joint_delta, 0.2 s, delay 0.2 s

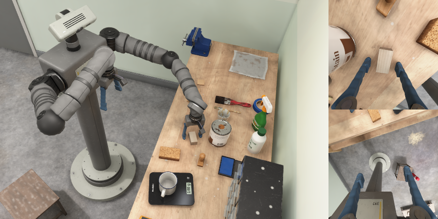R joints 115 33 -74 121 -102 129 -141, 327 -94 324, 0 0 -100, 16 -99 0, 124. L joints 84 18 -90 57 -126 103 -41, 673 139 21, 0 0 -100, -75 -66 0, 78. Camera 1019 -750 1344, -33 55 -76, 84 55 3

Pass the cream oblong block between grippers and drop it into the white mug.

L500500500500500500500463
